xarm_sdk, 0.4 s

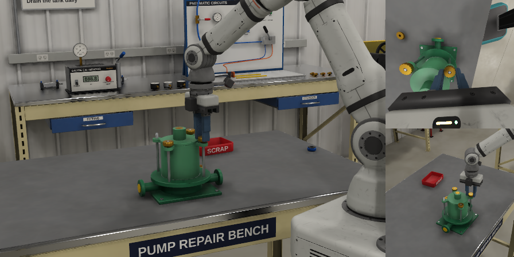R 563 92 173, -1 0 -100, -98 18 1, 29. Camera -557 1069 544, 74 -63 -23, -65 -76 -2
arm.set_servo_cartesian([563.2, 92.3, 173.4, 179.7, -0.1, -100.4])
arm.set_gripper_position(222)

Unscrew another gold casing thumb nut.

arm.set_servo_cartesian([563.2, 92.4, 173.2, 180.1, -0.4, -100.4])
arm.set_gripper_position(140)
